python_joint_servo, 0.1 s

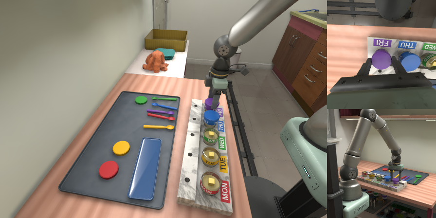R joints 23 18 3 125 -2 36 -23, 416 -134 83, 0 0 -100, -9 100 0, 59. Torso joints 475. Base. Camera 549 442 491, 10 -77 -63, -99 -13 1
arm.servo_j([0.396, 0.322, 0.060, 2.189, -0.028, 0.632, -0.402])
arm.gripper.move(0.059)
torso.move(0.475)
base.move(0.000, 0.000, 0.000)

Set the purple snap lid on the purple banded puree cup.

arm.servo_j([0.395, 0.324, 0.059, 2.189, -0.028, 0.629, -0.402])
arm.gripper.move(0.074)
